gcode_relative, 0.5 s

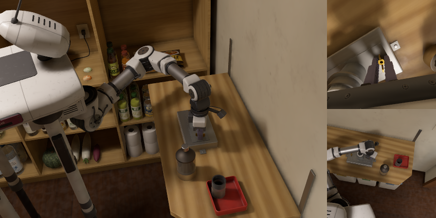R 621 -246 57, 0 0 -100, -56 -83 0, 14. Base. Camera 143 -1059 1007, 29 70 -65, 89 -44 -8

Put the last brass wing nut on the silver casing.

G91 G1 X0.9 Y-0.4 Z-0.1 A0.1 B0.0 C-23.7 S37.7
